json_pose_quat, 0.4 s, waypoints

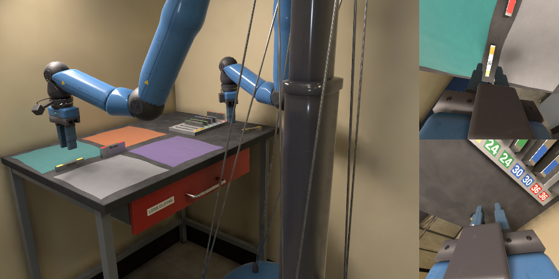R 363 -294 851, -2 -4 -100, 72 -69 1, 26. L 538 346 877, 0 0 -100, -100 -5 0, 30. Base. Camera -507 885 1210, 62 -73 -29, -77 -64 -3
{"right": {"position": [0.363, -0.294, 0.851], "rotation": [0.013, 0.919, 0.394, -0.018], "gripper": 0.026}, "left": {"position": [0.538, 0.346, 0.877], "rotation": [0.001, 0.723, -0.691, 0.002], "gripper": 0.030}, "base": [0.000, 0.000, 0.000]}

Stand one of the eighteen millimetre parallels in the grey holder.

{"right": {"position": [0.286, -0.322, 0.846], "rotation": [0.019, 0.826, 0.563, -0.028]}}
